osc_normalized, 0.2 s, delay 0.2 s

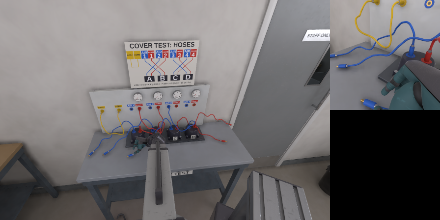R 457 -409 908, 38 42 -82, 77 -64 2, 8, tips 15 28 122, 15 67 123, 6 36 87, -9 31 78, -19 33 71. Base. Head -64 35. Camera -9 90 1696, 35 -74 -58, -90 -43 0

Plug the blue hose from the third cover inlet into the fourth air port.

[0.057, 0.037, -0.080, -0.051, 0.032, -0.070, 0.83, 0.000, 0.000, 0.000, 0.000, 0.000, 0.000, 0.000, 0.000, 0.000, 0.000, 0.000, 0.000, 0.000, 0.000, 0.000, 0.000, 0.000, 0.000, 0.000, 0.000]
